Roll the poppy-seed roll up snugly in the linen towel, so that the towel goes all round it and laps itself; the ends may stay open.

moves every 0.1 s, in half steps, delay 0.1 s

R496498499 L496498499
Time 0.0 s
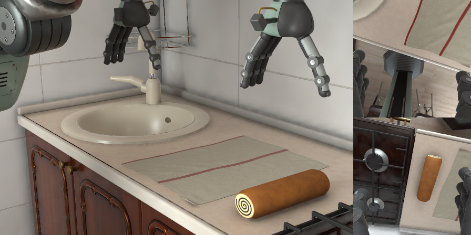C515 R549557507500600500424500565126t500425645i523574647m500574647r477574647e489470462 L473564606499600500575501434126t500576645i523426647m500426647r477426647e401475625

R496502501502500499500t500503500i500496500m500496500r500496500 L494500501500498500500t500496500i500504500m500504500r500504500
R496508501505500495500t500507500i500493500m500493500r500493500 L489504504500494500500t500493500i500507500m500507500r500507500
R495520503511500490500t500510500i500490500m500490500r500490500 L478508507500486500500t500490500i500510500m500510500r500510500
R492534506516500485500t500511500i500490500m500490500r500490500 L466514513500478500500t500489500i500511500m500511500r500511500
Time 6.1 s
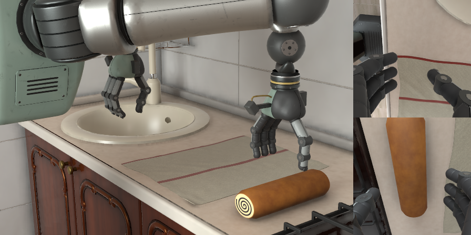C515 R556604538499600500445499584096t500442645i523556646m500556646r477556646e543516471 L468598616498600499584502554044t500532645i523470646m500470646r477470646e414497661

hold
hold
hold
hold
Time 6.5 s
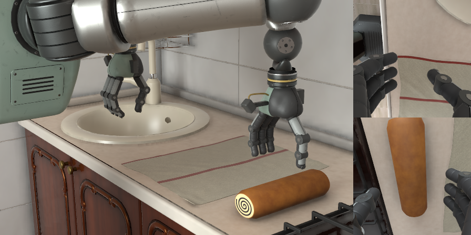C515 R554603539500600500445500584096t500442645i523556646m500556646r477556646e543516470 L466597617499600499584502554044t500532645i523470646m500470646r477470646e415497661

hold
hold
hold
hold
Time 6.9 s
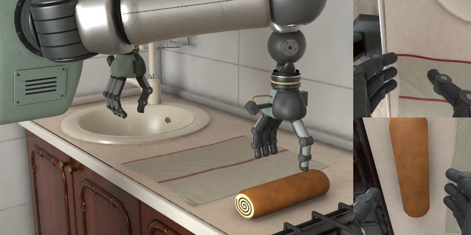C515 R555603538500600500445500584096t500442645i523556646m500556646r477556646e543516469 L467598616498600499584502554044t500532645i523470646m500470646r477470646e416497661

hold
E508500
E532499
E564498
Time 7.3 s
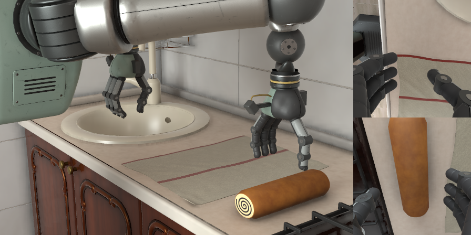C515 R555603539500600500445500584096t500442645i523556646m500556646r477556646e543516470 L467598616499600499584502554044t500532645i523470646m500470646r477470646e416497661

E594498
E609498
E604498
E579498
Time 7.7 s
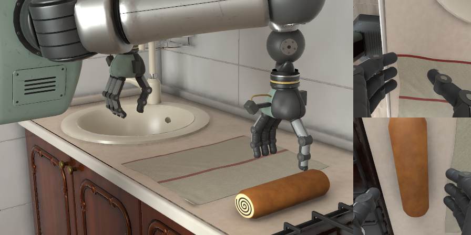C515 R555603539500600500445500584096t500442645i523556646m500556646r477556646e543516470 L467598616498600499584502554044t500532645i523470646m500470646r477470646e416497661

E546499
hold
hold
hold
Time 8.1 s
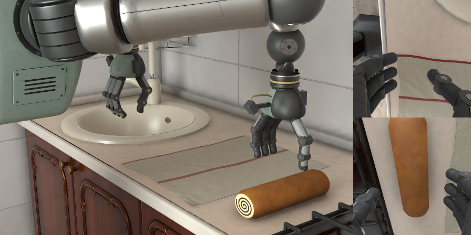C515 R555603539500600500445500584096t500442645i523556646m500556646r477556646e543516469 L467598616498600499584502554044t500532645i523470646m500470646r477470646e416497661

hold
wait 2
R498510499
R498526499500498500500e502504508
R497544501500496500500e501494513
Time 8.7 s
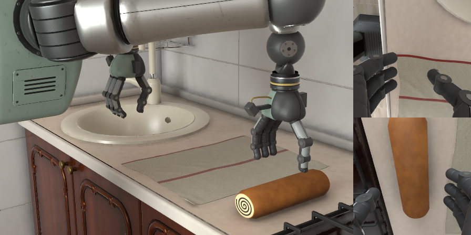C515 R555605539500600500445500584096t500442645i523556646m500556646r477556646e543516470 L467598616499600499584502554044t500532645i523470646m500470646r477470646e416497661

R497558501t500504500i500498500m500498500r500498500e502494515
R497566498501498498500t500506500i500494500m500494500r500494500e504514517
R498562499i500498500m500498500r500498500e504524512
R498548499t500501500i500498500m500498500r500498500
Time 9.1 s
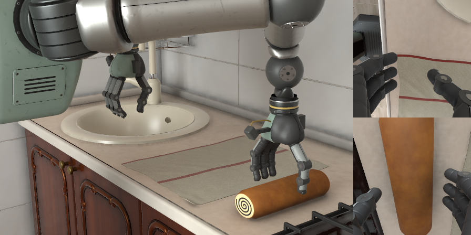C515 R555618539500600500444500583089t500446645i523553646m500553646r477553646e544517472 L467597616499600499584502554044t500532645i523470646m500470646r477470646e416497661

R498532499t500502500i500498500m500498500r500498500
R497514498t500500501i500497500m500497500r500497500
Rt500499500i500498500m500498500r500498500
Rt500499500
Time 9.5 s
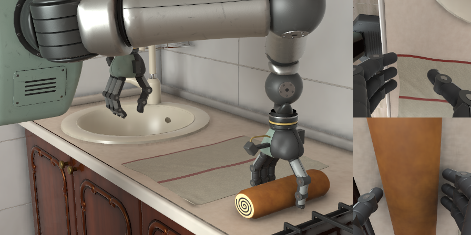C515 R555625539500600500443500582086t500447645i523550646m500550646r477550646e544521474 L467598616499600499584502554044t500532645i523470646m500470646r477470646e416497661

Rt500504500i500497500m500497500r500497500
Rt500501500i500498500m500498500r500498500
Rt500504500i500495500m500495500r500495500
Rt500504500i500494500m500494500r500494500
hold
Rt500504500i500495500m500495500r500495500
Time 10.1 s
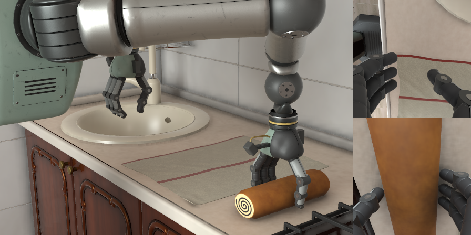C515 R555624539500600500443500582079t500449645i523546646m500546646r477546646e544521473 L467598616498600499584502554044t500532645i523470646m500470646r477470646e416497661

Rt500503500i500495500m500495500r500495500
Rt500503500i500495500m500495500r500495500
Rt500504500i500495500m500495500r500495500
Rt500499500i500500501m500500501r500500501
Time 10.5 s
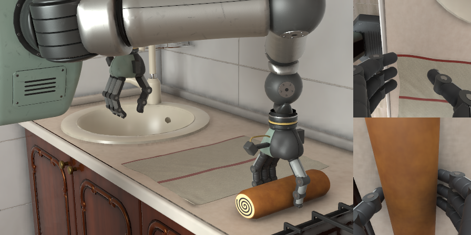C515 R555624539500600500443500582072t500452645i523542646m500542646r477542646e544521473 L467598616498600499584502554044t500532645i523470646m500470646r477470646e416497661

Rt500503500i500499500m500499500r500499500
Rt500507500i500497500m500497500r500497500
Rt500509499i500495499m500495499r500495499
hold
Rt500509500i500494500m500494500r500494500
Rt500509500i500494500m500494500r500494500
Rt500509500i500494500m500494500r500494500
Rt500509499
hold
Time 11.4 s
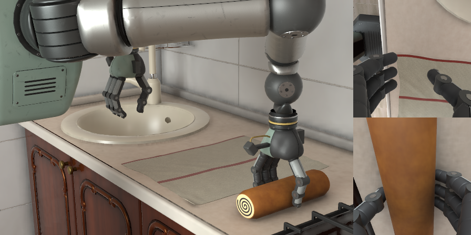C515 R555624539500600500443500582062t500457645i523537647m500537647r477537647e544521473 L467598616498600499584502554044t500532645i523470646m500470646r477470646e416497661

hold
R498496499t500509499i500494499m500494499r500494499
R498490499
R499480502
R499464502
R498454499t500510500i500495500m500495500r500495500
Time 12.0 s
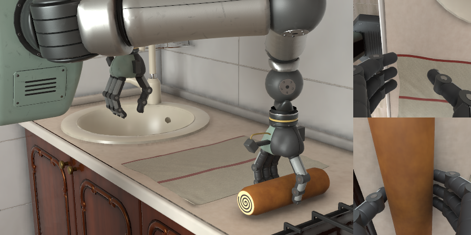C515 R555622539500600500443500582059t500458645i523535646m500535646r477535646e544520473 L467598616498600499584502554044t500532645i523470646m500470646r477470646e416497661

R498458499
R498470499
hold
R497492501
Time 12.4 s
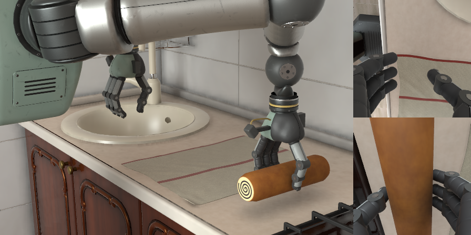C515 R555615539500600500443500582057t500460645i523535647m500535647r477535647e543516472 L467598616499600499584502554044t500532645i523470646m500470646r477470646e416497661

hold
R498496499t500508499i500495499m500495499r500495499
hold
Rt500509498i500493499m500493499r500493499
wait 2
R498498499
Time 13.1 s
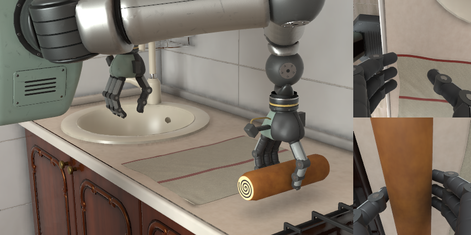C515 R555615539500600500443500582055t500460645i523533646m500533647r477533647e543516472 L467598616498600499584502554044t500532645i523470646m500470646r477470646e416497661

hold
R498496499
hold
R496494502500498500500
R495494508500494500500
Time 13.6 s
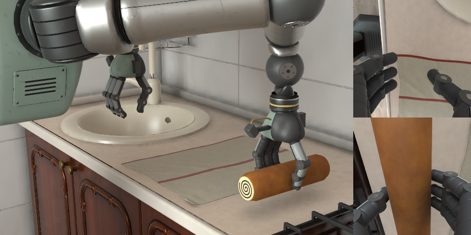C515 R555615539500600500443500582054t500461645i523532646m500532647r477532647e543516472 L467598616498600499584502554044t500532645i523470646m500470646r477470646e416497661

R491494518500486500500
R485492528500478500500
R480490539500470500500
R478488545500466500500
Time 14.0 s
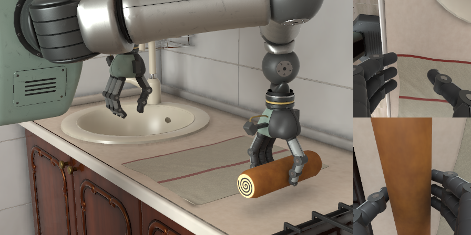C515 R553614544500600500433500574054t500461645i523532646m500532647r477532647e544516475 L467598616498600499584502554044t500532645i523470646m500470646r477470646e416497661

R476488549500464500500e500488552
R476488549500464500500e498486551
R477490547500464500500e497490550
R477492547500464500500e494492553
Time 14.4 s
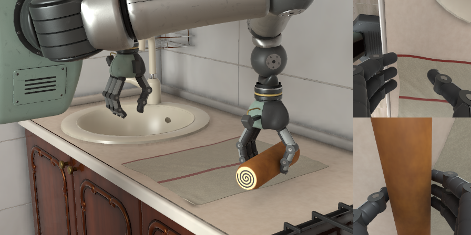C515 R548613554500600500415500553054t500461645i523532646m500532647r477532647e544513485 L467598616498600499584502554044t500532645i523470646m500470646r477470646e416497661

R477492547500464500500
R477492547501464498500
R477494547503466499500
R477494547502466501500
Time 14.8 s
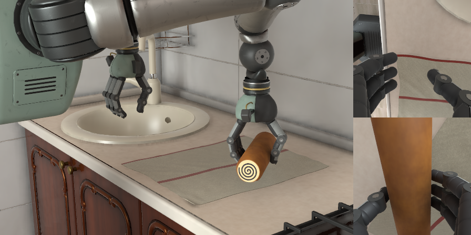C515 R543612565500600500404500528054t500461645i523532646m500532647r477532647e542512496 L467598617498600499584502554044t500532645i523470646m500470646r477470646e416497661

R477496547500464500500
R477498547500464500500
R477500547500464500500
R477500547500464500500
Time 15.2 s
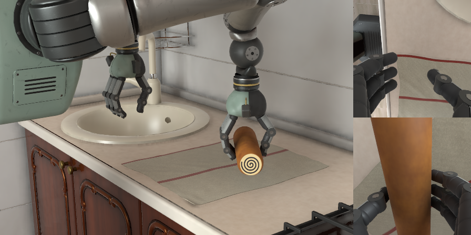C515 R539612576500600500400500501054t500461645i523532646m500532647r477532647e540511507 L467598617498600499584502554044t500532645i523470646m500470646r477470646e416497661

R478502545500464500500e479494551
R478502545501464498500
R478502545501466498500
R478502545500466500500
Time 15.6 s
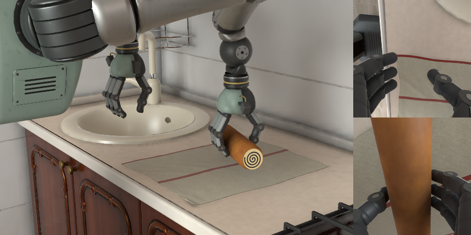C515 R534613587500600500404500473054t500461645i523532646m500532647r477532647e536510518 L467598617499600499584502554044t500532645i523470646m500470646r477470646e416497661

R479504544500466500500
R478508543502464501500
R483518534502472501500
R489530521501486498500
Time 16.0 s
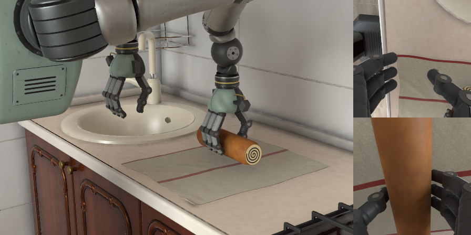C515 R529616597499600500414499449054t500461645i523532646m500532647r477532647e530511529 L467598617499600499584502554044t500532645i523470646m500470646r477470646e416497661

R495536508501496498500
R497532501
R499522497500500500500t500504500i500498500m500498500r500498500
R499510497t500501500i500499500m500499500r500499500
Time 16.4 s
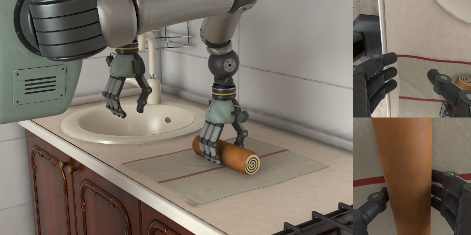C515 R528624600500600500416500446054t500461645i523532646m500532647r477532647e528517533 L467598617499600499584502554044t500532645i523470646m500470646r477470646e416497661

Rt500499500i500501500m500501500r500501500
Rt500499500r500501500
Rt500499500i500501500m500501500r500501500
Ri500501500m500502500r500502500
Rt500496500i500506500m500506500r500506500
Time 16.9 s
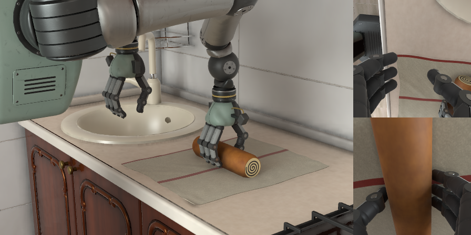C515 R529624600500600500416500446058t500458645i523534647m500534647r477534647e528518534 L467598617499600499584502554044t500532645i523470646m500470646r477470646e416497661

Rt500492500i500513500m500513500r500513500
Rt500487500i500515500m500513500r500513500
R499498494m500511500r500511500
Rt500494500
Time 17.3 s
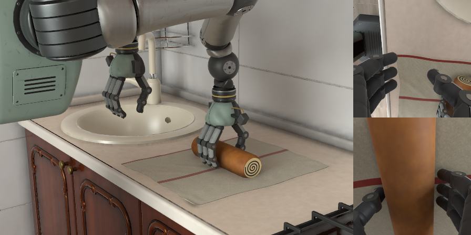C515 R528624600500600500416500446078t500450645i523546647m500546647r477546647e528518534 L467598617499600499584502554044t500532645i523470646m500470646r477470646e416497661

Rt500499500
Rt500502500
hold
R499496497
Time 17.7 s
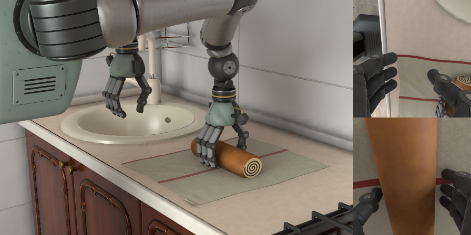C515 R528624599500600500416500446085t500447645i523550647m500550647r477550647e528518533 L467598617499600499584502554044t500532645i523470646m500470646r477470646e416497661

R499486497 L500500496
R499470497 L501504491
R499446497 L504510483
R495426492t500502500i500499500m500499500r500499500 L507514478
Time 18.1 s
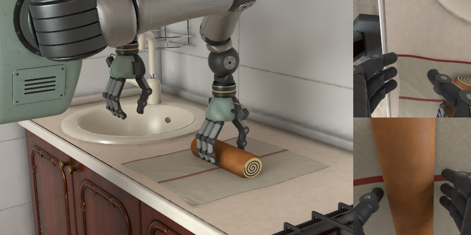C515 R529620599500600500416500446084t500448645i523550647m500550647r477550647e528516533 L467599616498600499584502554044t500532645i523470646m500470646r477470646e417497661

R482432465t500506500i500495500m500496500r500496500e509452470 L509520475
R466450438499500502500t500509500i500492500m500492500r500492500e521456449 L510526469
R456474417t500511500i500489500m500489500r500490500 L515532462
R451494410t500509500i500488500m500489500r500489500 L515536458
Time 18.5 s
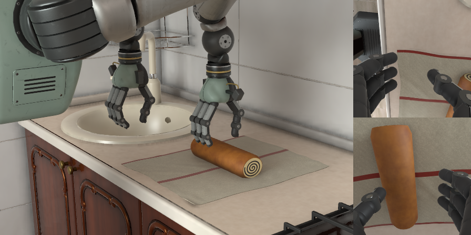C515 R523607591500600500416500446074t500453645i523545647m500545647r477545647e531505525 L469604610498600499584502554044t500532645i523470646m500470646r477470646e424499659

R449504408t500507500i500488500m500489500r500489500 L514536459
R450506411499500502500t500505500i500494500m500494500r500490500 L513534461
R449514408t500507500i500495500m500495500r500495500 L512534463
R453524411499500502500t500505500i500496500m500495500r500496500e518510452 L512530467
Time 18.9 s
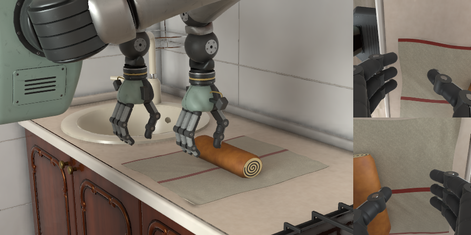C515 R513608571500600500416500446056t500461645i523534647m500534647r477533647e537504511 L473612602498600499584502554044t500532645i523470646m500470646r477470646e435504655

R461536420t500505500e515520465 L510522473
R465540433t500501500i500499500m500499500e513524473 L507516478
R475532453499500502500t500505499i500498499m500498499r500497499 L502512485
R485518471t500502500i500499500m500499500r500499500 L501506491
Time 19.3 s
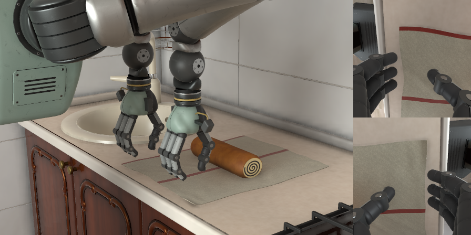C515 R505615556499600500416499446048t500465645i523531647m500531647r477531647e540508502 L475617597498600499584502554044t500532645i523470646m500470646r477470646e443508652

R493508488r500499500
Rt500501500r500501500 L498500499
R498498499t500501500
hold
hold
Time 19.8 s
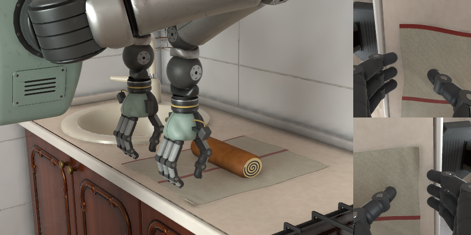C515 R503618552499600499416498446045t500467645i523530647m500530647r477530647e541510501 L475618596499600499584502554044t500532645i523470646m500470646r477470646e444509651

R503504502 L503504502
R508512505 L508512505
R516522512 L513522509e509510496
R522528514 L516528512501500498500
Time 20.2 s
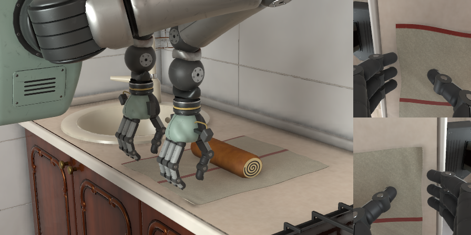C515 R504619553499600499416498446044t500468645i523530647m500530647r477530647e541511501 L476619596499600499584502554044t500532645i523470646m500470646r477470646e444510651

R516528508501500498500 L512528510
R505526503 L505526503
R499520502 L498520499
R498516499 L497514498
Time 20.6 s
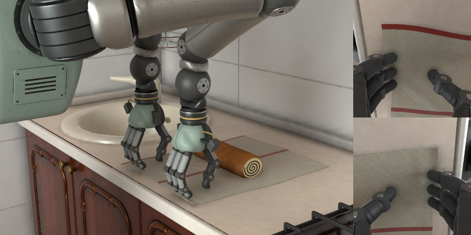C515 R508626555499600499416499446044t500468645i523530647m500530647r477530647e542515503 L479626598499600499584501554044t500532645i523470646m500470646r477470646e446514651

R498510499 L498508499
Rm500501500
Rt500501500i500501500
hold
Rr500500501 Li500499501m500499501r500499501
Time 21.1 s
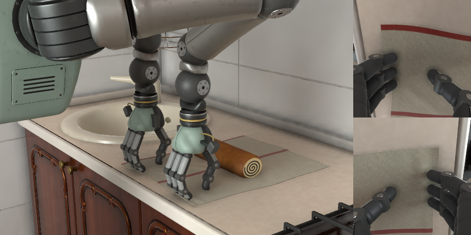C515 R508626555499600500416499446044t500468645i523530646m500530646r477530646e542516503 L479627598499600499584501554044t500532645i523470646m500470646r477470646e447515651

L500504500
L500508500
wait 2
Rt500503500i500497500m500497500r500497500 Lt500496500i500503500m500503500r500504500
Rt500505500i500495500m500496500r500495500 Lt500495500i500505500m500505500r500505500
Lr500505500
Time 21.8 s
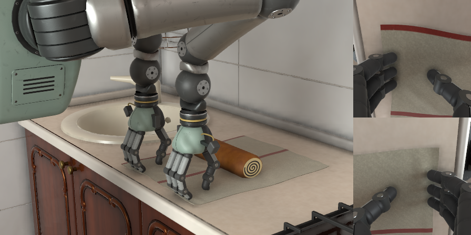C515 R508626555499600500416499446044t500468645i523530646m500530646r477530646e542516503 L479627598499600499584501554043t500531645i523470647m500470647r477470647e447515651

Ri500496500m500496500 Lt500495500i500505500m500505500r500505500
Rt500505500i500496500m500496500r500496500 Lt500495500i500505500m500505500r500505500
Ri500496500m500496500 Lt500495500i500505500m500505500r500505500
Ri500496500m500496500r500496500 Lt500495500i500505500m500505500r500505500
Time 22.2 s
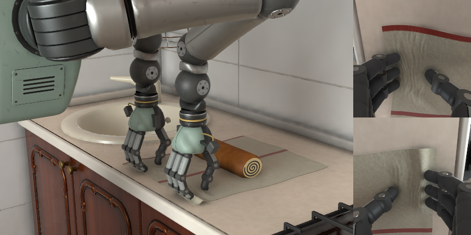C515 R508626555499600500416499446037t500471645i523525646m500525646r477526646e542516503 L479628598499600499584501554035t500527645i523475646m500475646r477476646e447516651

Rt500505500i500496500m500496500 Lt500495500i500504500m500504500r500505500
Ri500496501m500496501r500497501 L496508500t500495500i500504500m500504500r500504500
Rr500497501 Lt500495500i500504500m500504500r500504500
Rt500504501i500496501m500496501r500497501 Lt500499500m500504501r500504501
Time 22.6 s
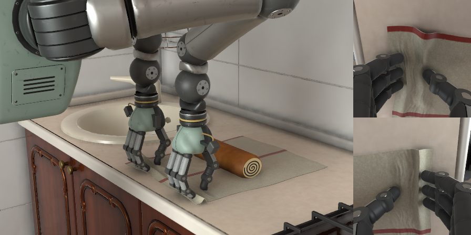C515 R508626556499600500416500446029t500474645i523521646m500521646r477522646e542516503 L479628598500600499584500554026t500524645i523480646m500480646r477481646e447515651

Rt500504500i500495500m500496500r500496500 Lt500501500i500504501m500504501r500504501
Rt500505500i500495500m500495500r500496500 Lm500504501r500504501
Rt500505500i500495500m500495500r500496500 Li500504500m500505500r500505500
Rt500505500i500496500m500496500r500496500 Li500505500m500505500r500505500
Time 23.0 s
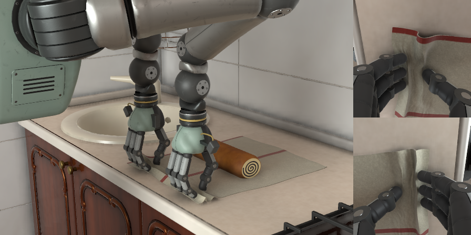C515 R508626556499600500416500446022t500477645i523516646m500517646r477518646e542516503 L479627598500600499584501554022t500524645i523484646m500485647r477485647e446515651

Rt500502500i500496500m500496500r500496500 Lm500505500r500505500
Rt500499500i500496501m500496501r500496501 Li500504500m500504500r500505500
Ri500496501m500496501 Li500504500m500504500r500504500
Ri500496500m500496500r500496500 Lm500504500r500504500
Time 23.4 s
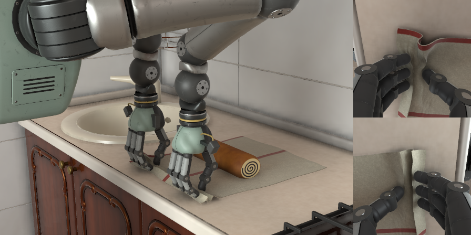C515 R508626556500600500416500446015t500479645i523511646m500512646r477514646e542516503 L479628598500600499584501554016t500524645i523489646m500490646r477491646e446516651

Ri500495500m500495500r500496500 Li500503500r500504500
Ri500495500m500495500r500496500 Li500503501m500504501r500504501
Rr500496500 Li500503501r500504501
Ri500496500m500496500r500496500 Li500503501m500504501r500504501
